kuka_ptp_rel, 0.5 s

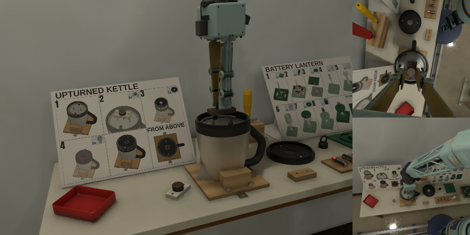R joints -15 30 119 0 31 -41, 658 166 998, 1 0 -100, -82 57 0, 30. Torso joints 149. Camera 263 846 1194, 61 -74 -29, -78 -62 -7

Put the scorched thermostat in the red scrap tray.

PTP_REL {A1 -5.02, A2 3.63, A3 -10.41, A4 -0.18, A5 6.51, A6 -3.93}
GRIP(0.4)
